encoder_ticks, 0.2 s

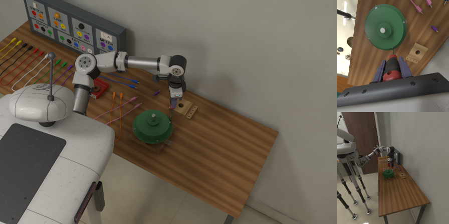R joints -17 114 80 94 66 97 -17, 653 -284 221, 0 0 -100, 90 44 0, 32. Torso joints 552. Base. Camera -461 -525 1569, 61 14 -78, 32 -94 8
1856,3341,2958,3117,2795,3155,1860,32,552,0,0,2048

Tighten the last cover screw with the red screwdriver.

1857,3345,2961,3117,2793,3154,1507,1,552,0,0,2048
